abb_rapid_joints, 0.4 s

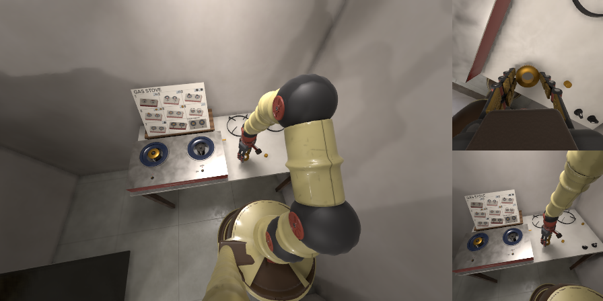R joints -11 9 43 104 -3 24 -31, 476 86 105, 1 -2 -100, 71 -71 2, 57. Torso joints 243. Base. Camera 43 195 956, 48 1 -88, 3 -100 0
MoveAbsJ [-11.5,8.8,42.6,103.5,-2.5,24.5,-31.1], vmax, fine, tool0;
g_MoveTo 56.6;
Set_torso [243.1];
Set_base [0.0,0.0,0.0];

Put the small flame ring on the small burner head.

MoveAbsJ [-23.6,12.0,38.0,96.8,-0.6,32.6,-20.8], vmax, fine, tool0;
g_MoveTo 47.4;
Set_base [-0.2,0.2,0.0];
